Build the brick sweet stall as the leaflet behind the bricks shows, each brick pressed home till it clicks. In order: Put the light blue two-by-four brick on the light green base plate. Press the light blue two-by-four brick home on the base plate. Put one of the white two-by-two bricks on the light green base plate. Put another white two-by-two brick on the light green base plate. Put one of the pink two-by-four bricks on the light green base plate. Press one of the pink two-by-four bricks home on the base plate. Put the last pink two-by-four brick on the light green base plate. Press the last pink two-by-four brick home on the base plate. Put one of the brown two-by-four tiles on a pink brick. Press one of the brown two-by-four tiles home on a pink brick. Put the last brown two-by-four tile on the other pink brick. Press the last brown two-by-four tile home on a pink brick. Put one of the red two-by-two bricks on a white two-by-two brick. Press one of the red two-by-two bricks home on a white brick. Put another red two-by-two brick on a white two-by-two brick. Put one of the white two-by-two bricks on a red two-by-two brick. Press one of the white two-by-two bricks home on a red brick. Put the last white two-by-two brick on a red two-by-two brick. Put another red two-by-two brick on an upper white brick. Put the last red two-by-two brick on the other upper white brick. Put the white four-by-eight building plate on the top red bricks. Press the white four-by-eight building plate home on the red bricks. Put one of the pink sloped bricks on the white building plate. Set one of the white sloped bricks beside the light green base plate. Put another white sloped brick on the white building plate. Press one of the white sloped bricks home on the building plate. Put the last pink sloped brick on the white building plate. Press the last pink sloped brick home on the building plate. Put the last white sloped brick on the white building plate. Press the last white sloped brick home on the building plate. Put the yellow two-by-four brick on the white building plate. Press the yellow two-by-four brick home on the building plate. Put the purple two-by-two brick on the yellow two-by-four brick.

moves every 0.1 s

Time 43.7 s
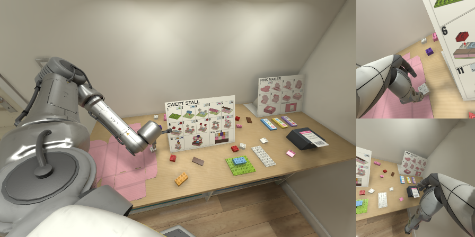C542 R630551312500600500548500588104t509490633i525612635m507613635r489613631e648543218 L459642361501600500549500413030t513481634i516417635m506453581r489457571e401541350 E529541

L498502495500502501500e524476510
hold
hold
hold
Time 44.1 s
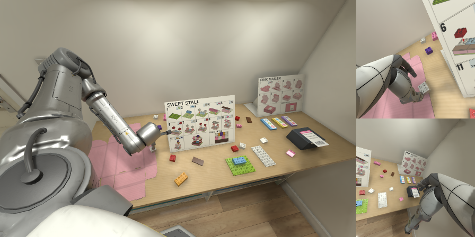C542 R630551312500600500548500588104t509490633i525612635m507613635r489613631e648543218 L458642360500600500548500412030t513481634i516417635m506453581r489457571e406535352 E529541

hold
hold
hold
L499500499
L499500499
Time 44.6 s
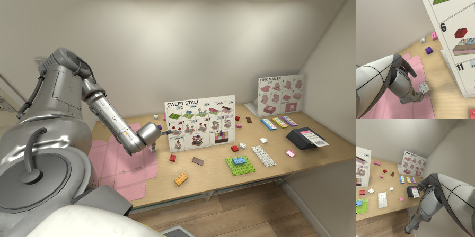C542 R630551312500600500548500588104t509490633i525612635m507613635r489613631e648543218 L458643360500600500548500412030t513481634i516417635m506453581r489457571e406535352 E529541

hold
hold
L500505499500498500500
L500511499500496500500e503514504
L500517500500496500500e501521504
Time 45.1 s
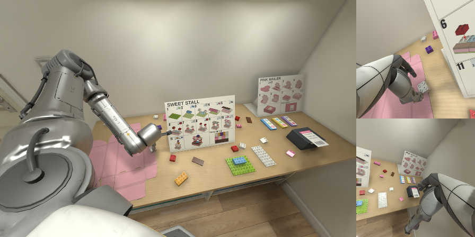C542 R630551312500600500548500588104t509490633i525612635m507613635r489613631e648543218 L458645360500600500550500414030t513481634i516417635m506453581r489457571e407538353 E529541

L499519500500497500500e500523503
R499499499 L499517499500498500500e501519503
L499513499e501517501
L500508499e497512500
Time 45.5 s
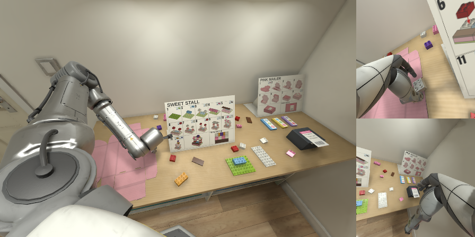C542 R630551312500600500548500588104t509490633i525612635m507613635r489613631e648543217 L458652360500600500553500415030t513481634i516417635m506453581r489457571e407546353 E529541

L500504499e496509499
hold
hold
hold
Lt501497500i500503500
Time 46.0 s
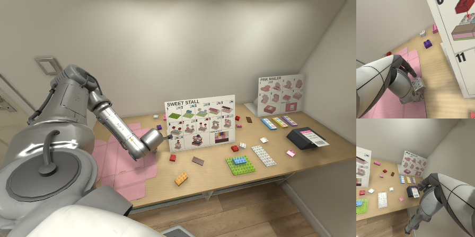C542 R630550312500600500548500588104t509490633i525612635m507613635r489613631e648543218 L458653360500600500553500415030t513481634i516417635m506453581r489457571e405548353 E529541

Lt501495500i500504500
hold
Lt501496500i500504500
Lt501497500i500504500
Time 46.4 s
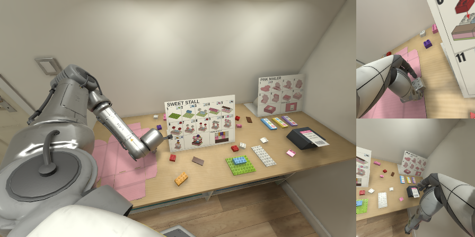C542 R630550312500600500548500588104t509490633i525612635m507613635r489613631e648543218 L458653360500600500553500415023t514477634i517421635m506453580r489457571e405548353 E529541

Lt501497500
Lt501497500i500504500
Lt500497500
Lt500497500i499504500
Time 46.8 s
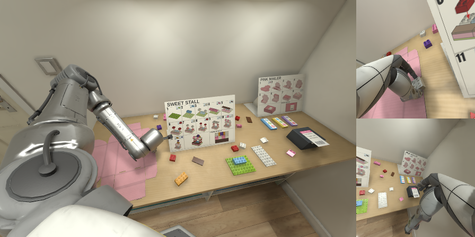C542 R630550312500600500548500588104t509490633i525612635m507613635r489613631e648543218 L458653360500600500553500415018t515473634i517425635m506453580r489457571e405548353 E529541

Lt500497500i499504500
Lt501496500
Lt500496499i501504499
Lt501485496i502515496m500500497r500499498
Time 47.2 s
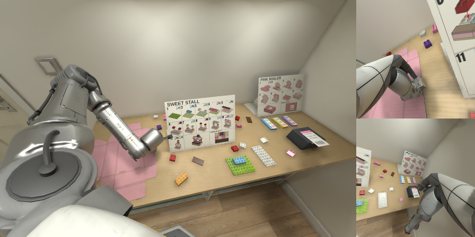C542 R630550312500600500548500588104t509490633i525612635m507613635r489613631e648543218 L458653360500600500553500415015t515471634i516426635m506453580r489457571e405548353 E529541

L499500499t502475491i504525491r500500497
Lt502472490i504528490m500500496r500500497
Lt502472490i504528489m500500497r500500497
Lt502473491i504528490m500500497r500500497
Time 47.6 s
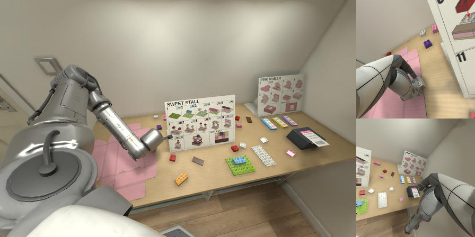C542 R630550312500600500548500588104t509490633i525612635m507613635r489613631e648543218 L458653360500600500553500415012t515469634i516428635m506453576r489457568e405548353 E529541

Lt502473491m500500497r500500497
Lt502473490m500500497r500499497
L500494499t502472490m500500497r500499497
L501486499t502472490m500500497r500499497e493498496
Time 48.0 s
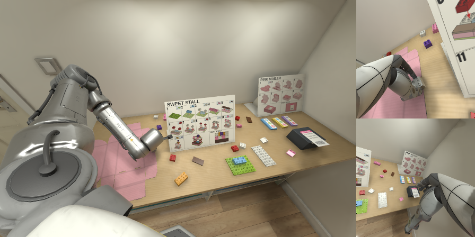C542 R630550312500600500548500588104t509490633i525612635m507613635r489613631e648543218 L458652360500600500553500415013t515470634i516428635m507453572r489456564e405547353 E529541

L508480497t502472490m500500497r500499497e492502496
L520478493t502472490m500500497e503507502
L535481488t502472490m500499498r500499498
L547485486t502472490m500499498r500499499
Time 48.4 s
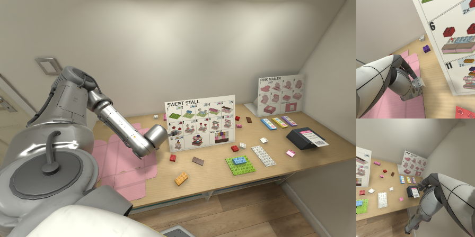C542 R630550313500600500548500588104t509490633i525612635m507613635r489613631e648543218 L466644358500600500553500415013t515469634i516428635m507453569r489455561e407550354 E529541

L553492484t502472490m500498499e556511523
L554494483500501500500t502472490e561511520
L554496483500504500500t502472490e559511515
L554497484500506500500t502472490e559510511
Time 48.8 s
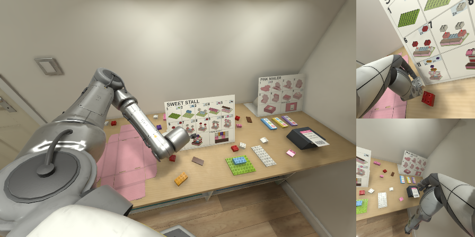C542 R630551312500600500548500588104t509490633i525612635m507613635r489613631e647543217 L488642351500600500551500414014t515469634i516428635m507451568r489454560e429554361 E529541

L554500484500507500500t502472490e561504508
L554501484500508499500t502472490e559503504
L555501485500510499500t501472490e555504500
L553503484499511500500t501472490e551506497
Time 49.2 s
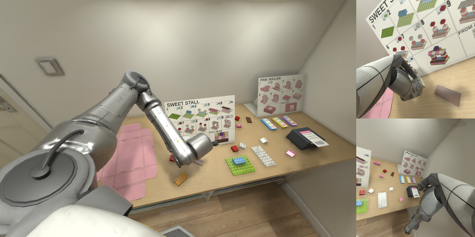C542 R630551312500600500548500587104t509490633i525612635m507613635r489613631e647543217 L511643345500600500541500409014t515469634i516428635m507451568r489454560e454556363 E529541

L554502485500511500500t501472490e551505494
L554502485500511499500t501472490e549505491
L554501486500511499500t501472490e546504489
L553500487500510499500t501472490e542503488
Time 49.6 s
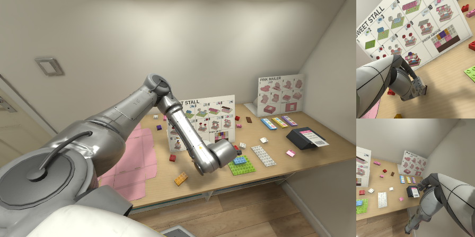C542 R630551312500600500548500588104t509490633i525612635m507613635r489613631e647543218 L533644339499600500526500404014t515469634i516428635m507451568r489454560e475558360 E529541

L554496489500510499500t501472490e541501486
L554493490500509499500t501472490e539498485
L552486495t501472490
L546479501t501472490
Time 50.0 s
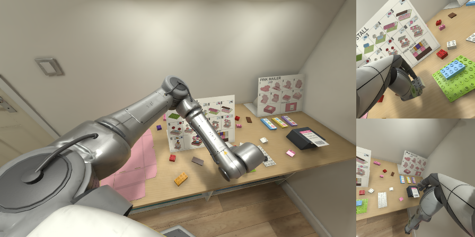C542 R630551312500600500548500588104t509490633i525612635m507613635r489613631e647543218 L556641335499600500515500401014t515469634i516428635m507451568r489454560e491557354 E529541

L537484505500498499500t501472490
L525501506500497499500t501472490
L514517505t501472490
L505521503t501472490e506512495
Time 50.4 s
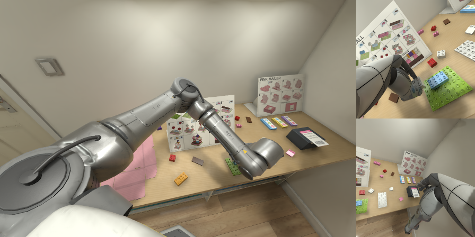C542 R630551312500600500548500588104t509490633i525612635m507613635r489613631e647543218 L568640337499600500518500402014t515469634i516428635m507451568r489454560e499558350 E529541

L499516501t500472490e503509497
Lt500472490
Lt500472490
Lt500472490
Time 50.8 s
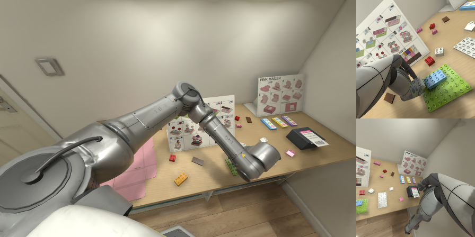C542 R630551312500600500548500588104t509490633i525612635m507613635r489613631e647543218 L568645337499600500518500402014t515469634i516428635m507451568r489454560e500561349 E529541

Lt500472490
Lt500472490
Lt500472490
L498499500t500472490
Lt500472490
Lt500472490
Lt500472490
Lt500472490
L498500500t500472490
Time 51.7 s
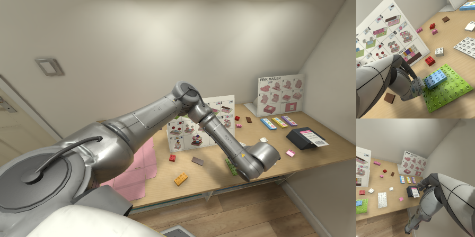C542 R630551312500600500548500588104t509490633i525612635m507613635r489613631e647543218 L568645337500600500518500402014t515469634i516428635m507451568r489454560e499561349 E529541

L497502499t500472490
L496505499500501499500t500472490
L497509499t499472490
L499512500t499472490
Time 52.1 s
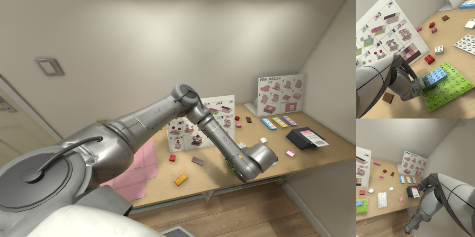C542 R630551312500600500548500588104t509490633i525612635m507613635r489613631e647543218 L567648337500600500517500401014t515469634i516428635m507451568r489454560e499562349 E529541

L502511500t499472490i505528489
L503508500t499472490
L502505500t499472490
L501503500t499472490
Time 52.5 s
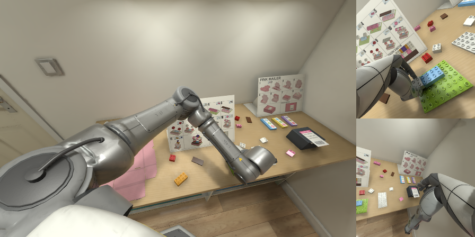C542 R630551312500600500548500588104t509490633i525612635m507613635r489613631e647543218 L569651338500600500517500401014t515470634i516428635m507451568r489454560e500565348 E529541

L500501499t499472490
L499500498t499472490
L499500497t499472490
L500500496t499472490
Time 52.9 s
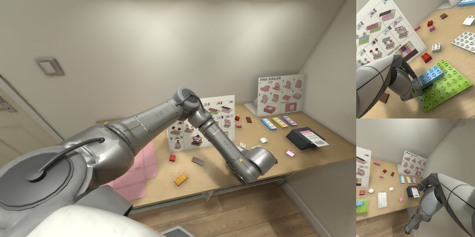C542 R630551312500600500548500588104t509490633i525612635m507613635r489613631e647543218 L569652337500600500517500401014t515470634i516428635m507451568r489454560e500566348 E529541

L500499496t499472490
L499500497t499472490
L498501499t499472490
L498503500t499472490
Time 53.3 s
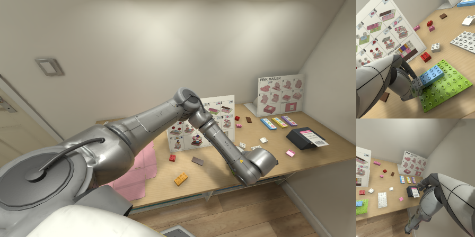C542 R630551312500600500548500588104t509490633i525612635m507613635r489613631e647543218 L569652336500600500517500401014t515470634i516428635m507451568r489454560e501566347 E529541

L498506500t499472490
L498507499t499472490i505528490
Lt499472490
Lt499472490
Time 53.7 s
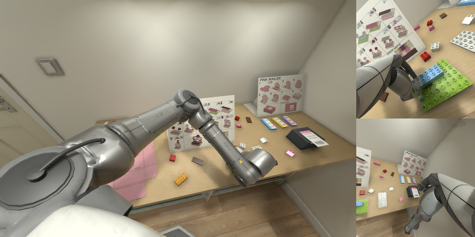C542 R630551313500600500548500588104t509490633i525612635m507613635r489613631e647543218 L569653336501600500517500401013t515469634i517428635m507451568r489454560e501567347 E529541

L498501500t498473490
L499499500500501500500t498473490
L499499500t498473490
Lt498472490
Lt498472490
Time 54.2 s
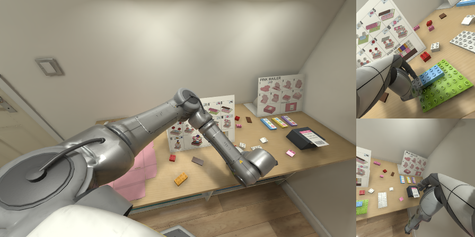C542 R630551312500600500548500588104t509490633i525612635m507613635r489613631e647543218 L569652336500600500517500401014t515470634i517428635m507451568r489454560e500566347 E529541

Lt498472490
Lt499472490
Ri499500500m500493500r500498500 Lt499472490
Ri496500500m499472494r499479500 Lt499472490
Ri493500500m499446474r499445485 Lt499472490
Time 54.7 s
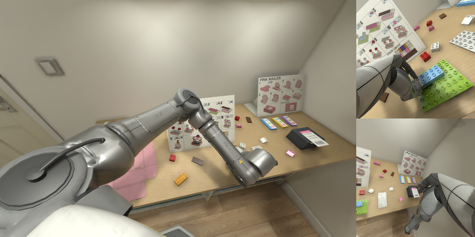C542 R630551312500600500548500588101t509490633i524612635m506603635r488608632e647543218 L569652336500600500516500401014t515470634i517428635m507451568r489454560e500566347 E529541

Ri493500499m500444451r500437458 Lt499472490
Rm501465457r501454444 Lt499472490
Rm501488471r502483456 Lt499472490
L499499500t499472490
